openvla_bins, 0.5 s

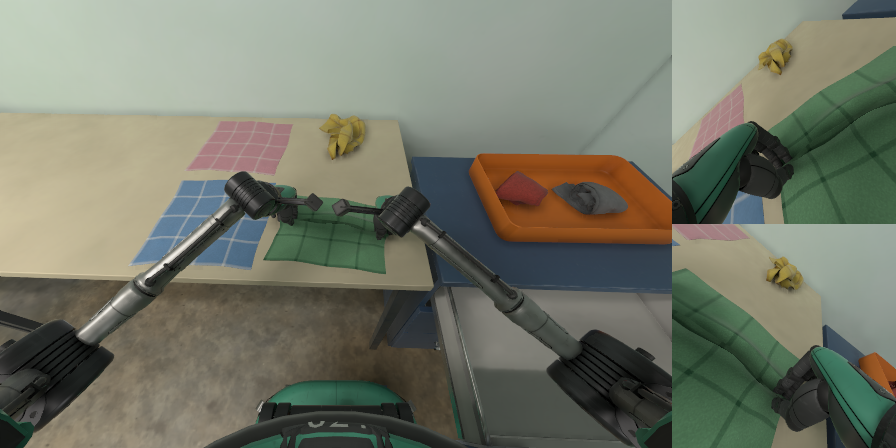R 107 15 607, 0 60 80, 14 -79 60, 0, tips 15 31 123, 21 44 123, 4 45 124, -12 46 122, -27 85 110. L -114 -9 623, 0 61 79, -10 79 -61, 0, tips 17 -43 121, 21 -57 126, 3 -55 125, -13 -50 122, -28 -51 109. Base. Head 0 45. Camera 1284, 0 -61 -79

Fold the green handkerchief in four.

128 118 115 128 128 128 0 128 128 128 128 128 128 128 128 128 128 128 128 128 128 128 128 122 111 128 128 128 0 128 127 128 128 128 128 128 128 128 128 128 128 128 128 128 128 128 128 128 128
